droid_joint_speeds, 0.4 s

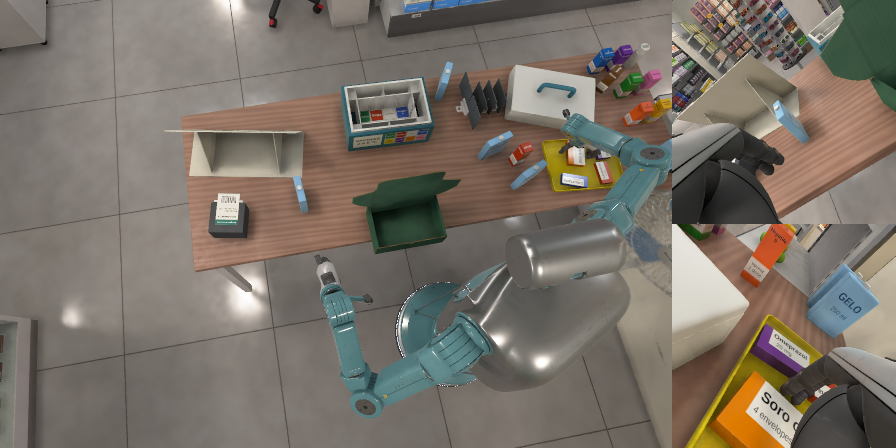R joints 26 83 -53 79 60 -81 138, 267 -679 802, 0 0 -100, -68 -73 0, 86, tips 15 -4 124, 21 96 127, 4 97 125. L joints 6 47 21 131 58 -88 6, 418 361 981, 8 -3 -100, -96 26 -8, 96, tips 15 12 123, 21 -106 124, 4 -106 125. Torso joints 302. Base. Camera 221 487 2278, 23 -18 -96, -60 -80 0

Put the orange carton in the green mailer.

[0.00, 0.00, 0.00, 0.00, 0.00, 0.00, 0.00, 0.17, 0.000, 0.022, 0.005, -0.002, -0.011, 0.006, 0.000, -0.012, 0.000, 0.00, 0.00, 0.00, 0.00, 0.00, 0.00, 0.00, 0.00, 0.000, 0.000, 0.000, 0.000, 0.000, 0.000, 0.000, 0.000, 0.000, 0.000, 0.000, 0.000, 0.000]
